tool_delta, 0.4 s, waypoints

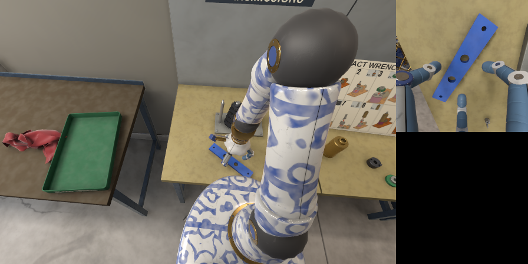R 140 718 315, 0 100 0, 66 0 75, 77, tips 0 -48 146, 40 23 146, -40 23 146. Base. Camera 1453, 0 86 51, 100 0 0

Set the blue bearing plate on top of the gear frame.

R500500527501499501501t500500500i500500500m500500500 B500500500
